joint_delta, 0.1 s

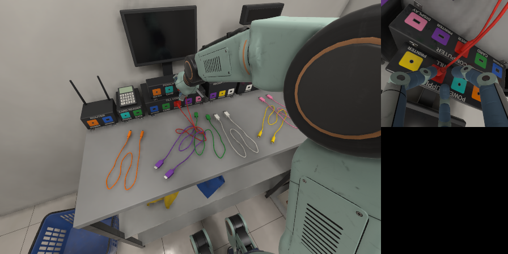R joints -2 5 99 -4 17 -85, 636 13 123, 70 0 -71, 0 100 0, 29, tips 0 -22 147, 19 11 147, -19 12 147. Torso joints 48. Base. Head -21 47. Camera 90 182 490, 64 -24 -73, -35 -94 0

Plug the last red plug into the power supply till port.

R501513493500494500499t500500500i500500500m500500500 B500500500
